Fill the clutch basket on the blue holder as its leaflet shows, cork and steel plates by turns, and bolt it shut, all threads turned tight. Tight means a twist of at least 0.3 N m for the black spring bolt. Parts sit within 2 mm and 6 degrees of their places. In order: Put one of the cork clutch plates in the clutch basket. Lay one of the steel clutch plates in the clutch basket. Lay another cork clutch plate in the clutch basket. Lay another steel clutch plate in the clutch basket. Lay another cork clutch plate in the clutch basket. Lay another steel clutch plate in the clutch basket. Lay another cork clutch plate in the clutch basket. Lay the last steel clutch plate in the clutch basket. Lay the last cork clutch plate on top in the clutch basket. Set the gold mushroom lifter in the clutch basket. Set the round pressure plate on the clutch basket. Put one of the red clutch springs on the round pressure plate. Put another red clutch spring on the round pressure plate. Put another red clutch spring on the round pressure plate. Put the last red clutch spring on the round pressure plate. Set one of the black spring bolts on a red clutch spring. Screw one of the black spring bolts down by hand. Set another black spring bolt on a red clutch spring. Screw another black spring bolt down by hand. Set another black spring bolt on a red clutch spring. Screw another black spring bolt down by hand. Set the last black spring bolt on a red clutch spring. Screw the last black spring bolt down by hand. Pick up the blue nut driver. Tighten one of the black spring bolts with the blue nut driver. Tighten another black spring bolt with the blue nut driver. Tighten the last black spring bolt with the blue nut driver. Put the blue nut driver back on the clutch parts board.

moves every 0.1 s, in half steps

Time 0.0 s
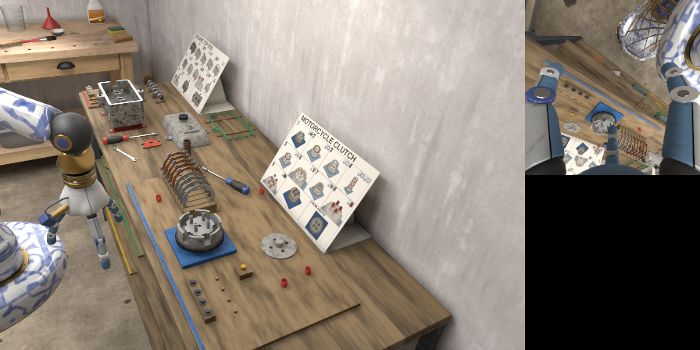C534 R421660418500600501442499581142t500418647i571541647m429541647e342578420

hold
B503499500
B510498500
B519496500
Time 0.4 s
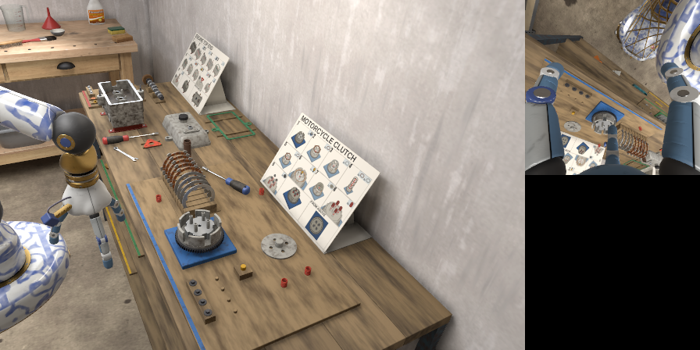C534 R422660418500600501442499581142t500418647i571541647m429541647e343578421

B529494499
B537492499
B542492499
B544491500
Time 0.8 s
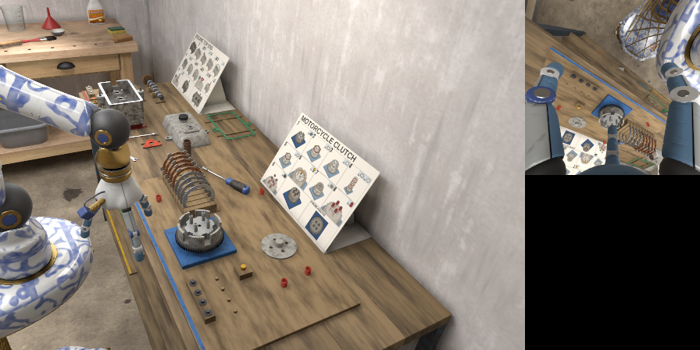C534 R438660425500600501442499581142t500418647i571541647m429541647e357578427

B544491500
B543491499
B539492499
B532493499
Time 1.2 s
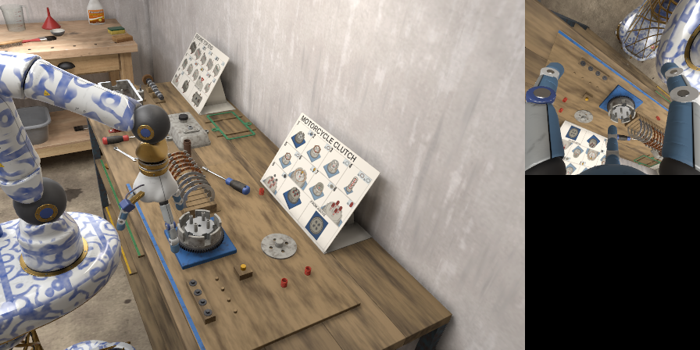C534 R454660432499600501442499582142t500418647i571541647m429541647e374578435

B523495500
B514497500
hold
hold
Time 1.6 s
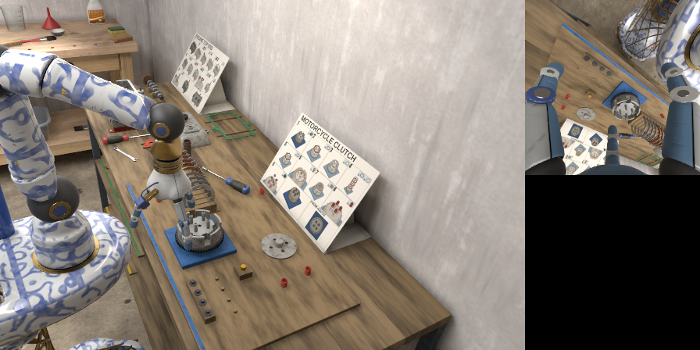C534 R459660434499600501442499582142t500418647i571541647m429541647e380578437

hold
hold
hold
hold
hold
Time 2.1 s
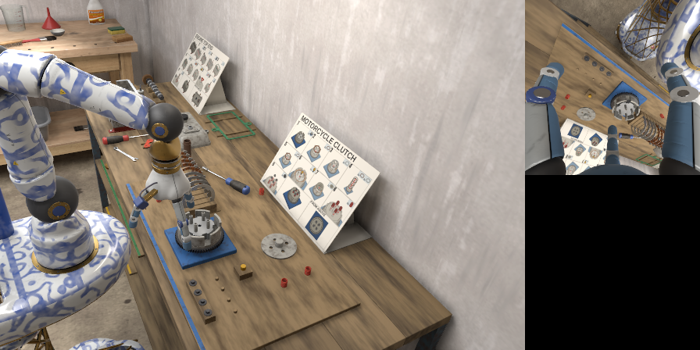C534 R459660434500600501442499582142t500418647i571541647m429541647e380578437

Rt500497498i503502498m497502498
Rt500488493i511506494m489506494
Rt500479486i519511487m481511487
Rt500477483i521512484m479512484
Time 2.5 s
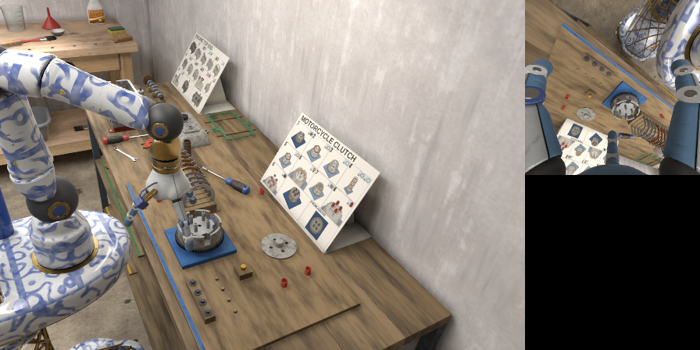C534 R459660434499600501442499582142t500403638i583548639m417548639e380578437

Rt500483487i516509487m484509487
hold
Rt500497497
hold
R500500502500502500500t500502501i499500501m501500501
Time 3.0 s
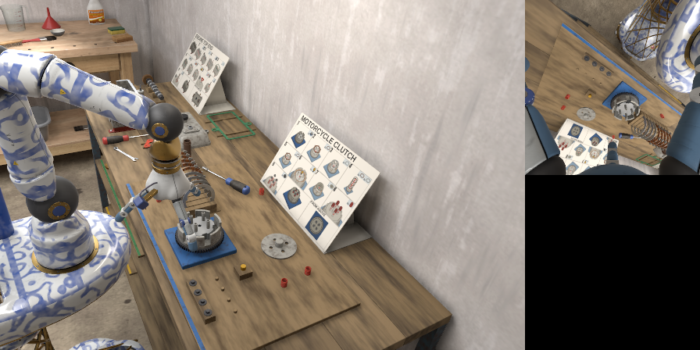C534 R459660434499600501442499582142t500391627i595555629m405555629e380578437

R494502517501520502500t500507506i493496504m507496504
R486504538501542502500t500512510i489494508m511494508
R481506559503562505500t500511509
R475506572505574505500
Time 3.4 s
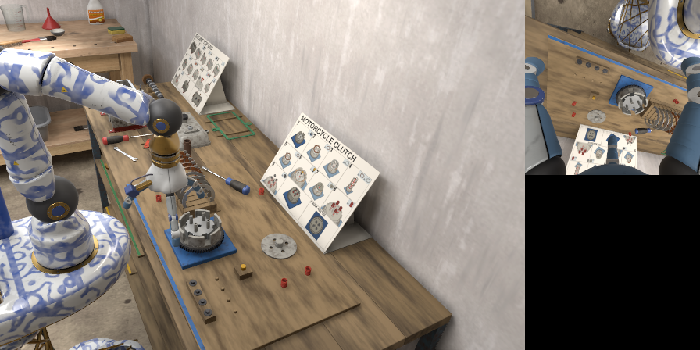C534 R456661443497600502473497596142t500402637i586549636m414549636e379578438

R473506580504580507500t500505503i498499501m502499501
R470508583504582507500t500501500i497498502m503498502
R473510588504580509500t500504502i492495505m508495505
R474512592505580512500t500499499i499499500m501499500
